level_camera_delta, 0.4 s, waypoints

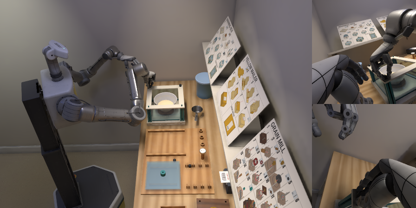R -122 1254 1772, 2 100 -1, 51 0 86, 10, tips 15 32 135, 26 58 136, 7 59 136, -11 47 60. L -231 1196 1881, 37 83 -42, -89 44 9, 40, tips 14 -23 134, 26 -79 135, 7 -79 135, -11 -43 71. Base. Camera 1432, -4 63 78, 100 6 0

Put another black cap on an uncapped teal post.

R500501500500500500506t499496500i500505500m500505500r500500500 L500500500500500500501t500499500m500500500r500500500
